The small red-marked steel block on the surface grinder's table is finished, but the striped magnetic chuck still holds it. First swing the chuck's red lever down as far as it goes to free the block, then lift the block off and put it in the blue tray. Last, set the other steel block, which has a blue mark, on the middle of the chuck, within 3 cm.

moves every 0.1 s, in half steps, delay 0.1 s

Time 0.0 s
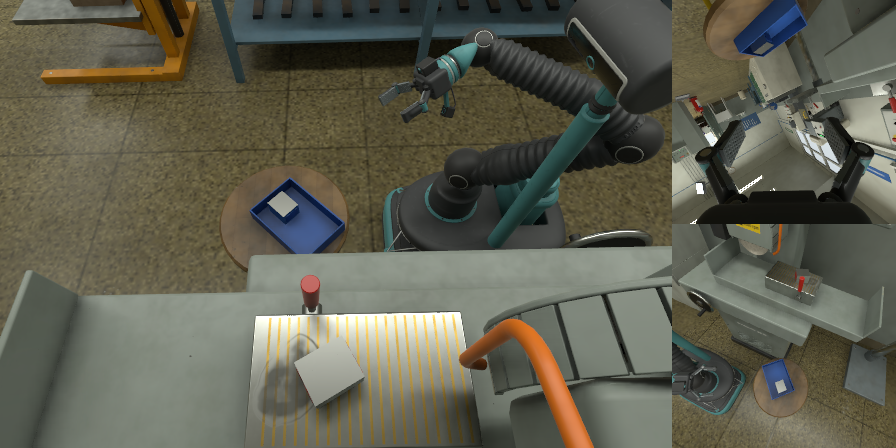C562 R527660407417529452536461415096e657666390

hold
R500494500
R500482500e500482500
R500466500e500464500
R499452502e498454499
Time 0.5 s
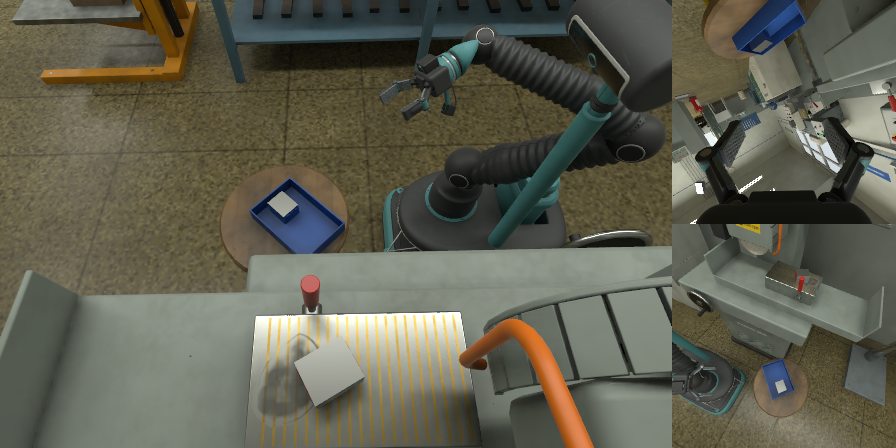C562 R527657407417529452536461415096e657665390

R500448500e498456499
R500452500e499458502
R500458500e500458500
R500460500e500458500
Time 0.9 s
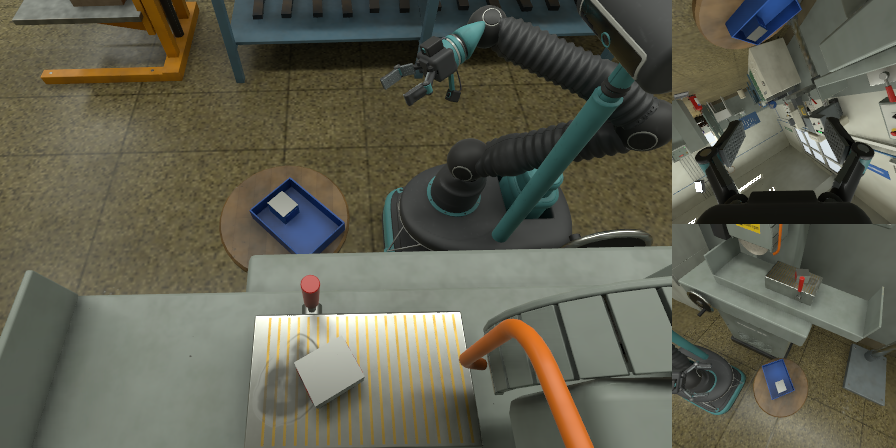C562 R527646407417529452536461415096e657656390

R500464500e501460498
R500478500e502466499
hold
hold
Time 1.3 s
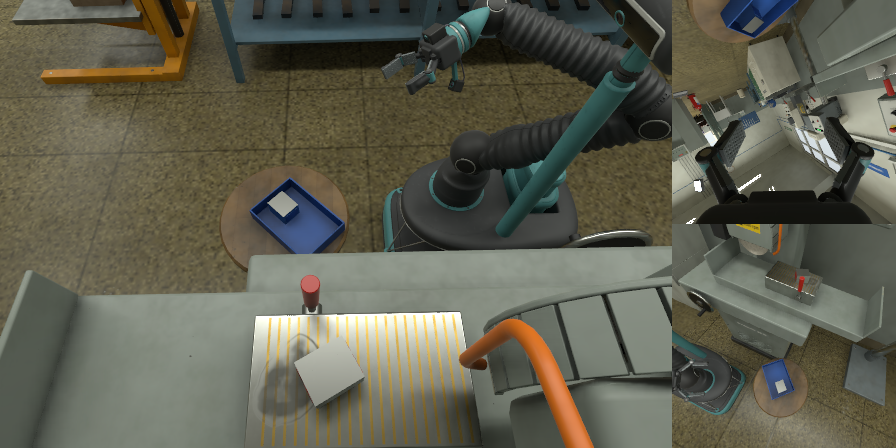C562 R527640407417529452536461415096e657647390

R500498500
hold
hold
R499498498495500497460
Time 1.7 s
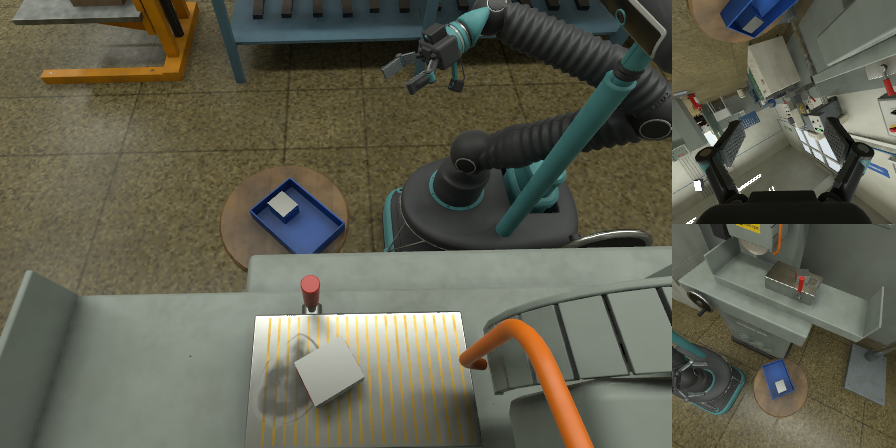C562 R527640407417529452536461415096e657647390

R497498495491500494460
R496496493489500493460
R496496491486498490460
R493496488479498486460
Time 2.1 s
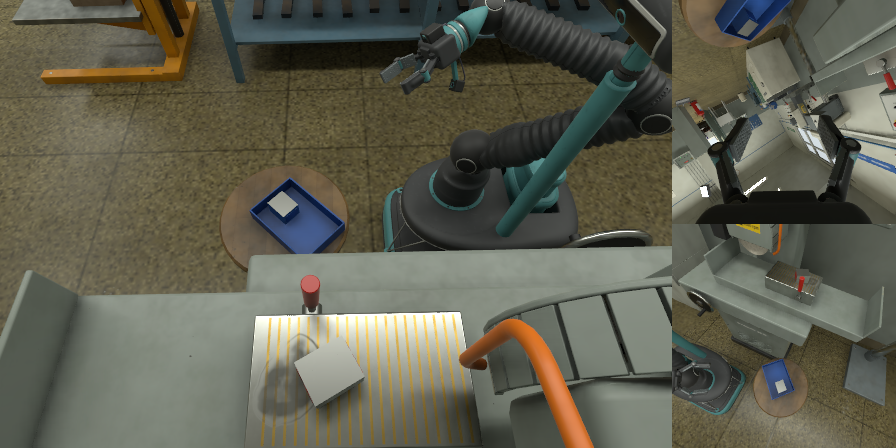C562 R526640405419530449534453419065e657645393

R490494483474498481460
R489492481471498478460
R489490481469500477471
R489490479469500477500
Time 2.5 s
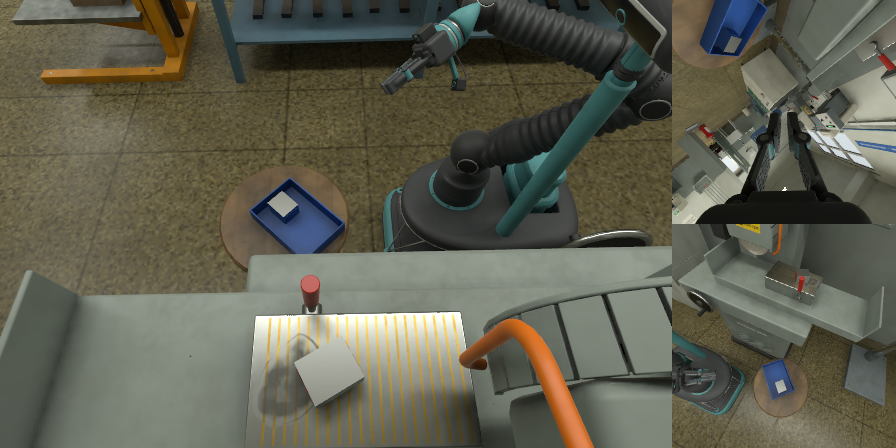C562 R524638402424530443527435429000e656642398

R490490477471498476500
R487490478472498474500
R487490478472500474500
R488490476471500476500
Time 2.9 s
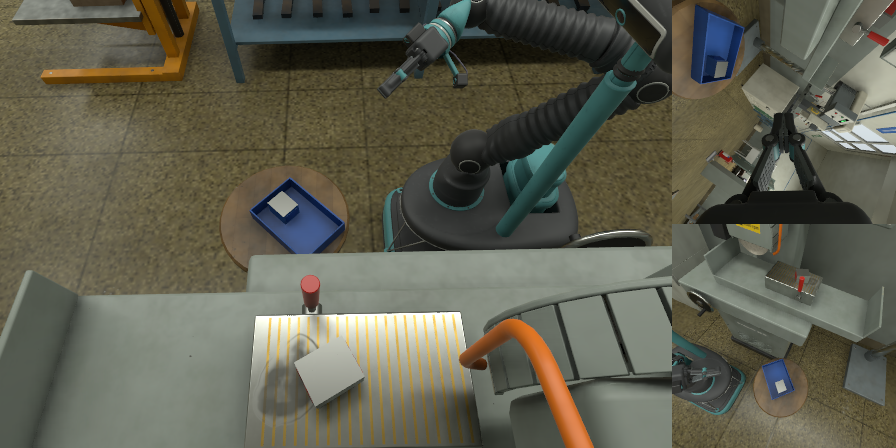C562 R522636397429531436513417446000e654638406

R486488474471500476500
R486488474472500474500
R486488474472500472500
R484488473472500472500
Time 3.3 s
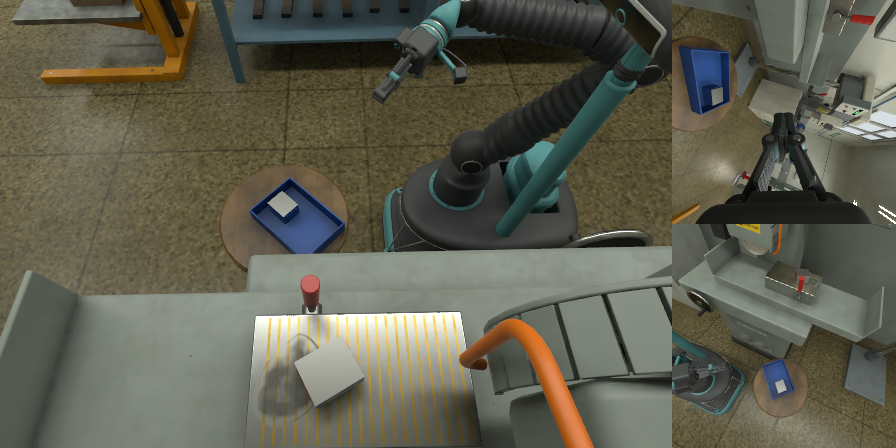C562 R518634391436529429494406467000e649633415

R484488473474502475500
R483488471474502475500
R483486469474502473500
R481486468472500472500
